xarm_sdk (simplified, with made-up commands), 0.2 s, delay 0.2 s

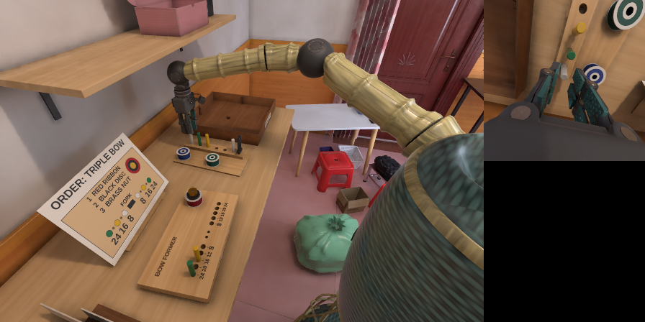R 950 13 110, 0 0 -100, -50 87 0, 26. Base. Camera 125 431 646, 59 -51 -63, -66 -75 -2
arm.set_servo_cartesian([950.4, 13.0, 109.6, 180.0, -0.3, -150.0])
arm.set_gripper_position(197)
base.move(0.0, 0.0, 0.0)

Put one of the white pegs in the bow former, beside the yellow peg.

arm.set_servo_cartesian([951.1, 12.4, 85.7, 180.0, -0.3, -150.1])
base.move(-0.2, 0.0, 0.0)
